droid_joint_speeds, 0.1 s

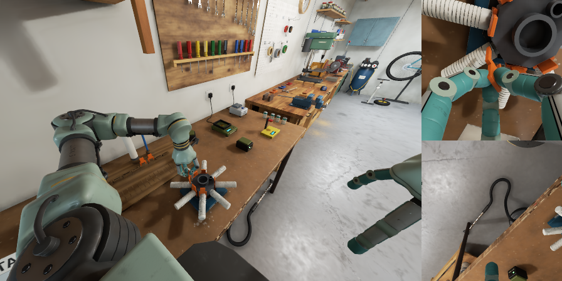R joints 110 31 -73 117 -111 133 133, 366 -116 374, 0 0 -100, 0 100 0, 142, tips 0 -82 147, 71 41 147, -71 41 147. L joints 102 80 -107 125 -121 98 -38, 362 390 151, 3 -4 -100, 60 -79 5, 0, tips 0 10 145, 5 -4 145, -4 -4 145. Torso joints 451. Base. Head 38 36. Camera 95 55 632, 64 50 -59, 61 -79 0

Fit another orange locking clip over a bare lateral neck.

[0.00, 0.00, 0.00, 0.00, 0.00, 0.00, 0.00, 0.00, 0.000, 0.000, 0.000, 0.000, 0.000, 0.000, 0.000, 0.000, 0.000, -0.03, 0.00, 0.00, 0.00, -0.01, -0.03, 0.02, 0.68, 0.000, 0.000, 0.000, 0.000, 0.000, 0.000, 0.000, 0.000, 0.000, 0.000, 0.000, 0.000, 0.00, 0.00, 0.00]
